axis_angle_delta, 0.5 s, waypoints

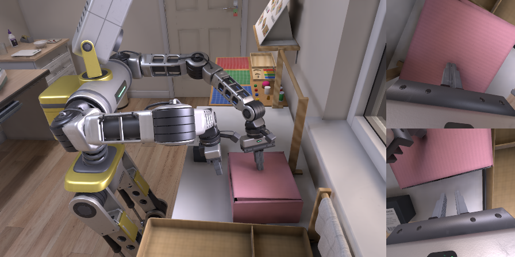R 420 -61 150, 19 0 -98, 2 -100 1, 21. L 568 -25 128, 14 -26 -96, -97 -25 -7, 0. Base. Camera 418 -803 810, -9 83 -55, 100 6 -6

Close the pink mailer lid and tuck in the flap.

right position: 0.0 0.0 0.0
left position: 0.0 0.0 -0.7; rotation: 0.98 -0.19 0.09 0.2; gripper: 0.5
base: 0.0 0.0 0.0
